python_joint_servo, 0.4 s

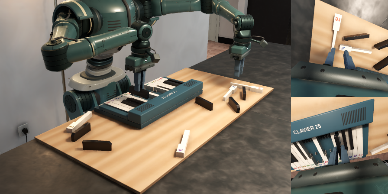R joints 80 51 -76 124 -91 101 73, 363 -190 106, -3 -3 -100, -1 -100 3, 11. L joints 98 34 -104 73 -81 84 -137, 561 221 91, -1 0 -100, 10 -100 -1, 28. Torso joints 436. Base. Camera 1138 -1120 587, -57 72 -40, 78 62 -1
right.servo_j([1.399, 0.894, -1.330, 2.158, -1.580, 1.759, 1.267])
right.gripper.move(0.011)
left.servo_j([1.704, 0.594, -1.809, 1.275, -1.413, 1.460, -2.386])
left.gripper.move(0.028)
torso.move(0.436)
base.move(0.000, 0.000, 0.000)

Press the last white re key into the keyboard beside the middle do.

right.servo_j([1.400, 0.897, -1.329, 2.158, -1.579, 1.759, 1.266])
right.gripper.move(0.000)
left.servo_j([1.634, 0.553, -1.813, 1.084, -1.430, 1.420, -2.516])
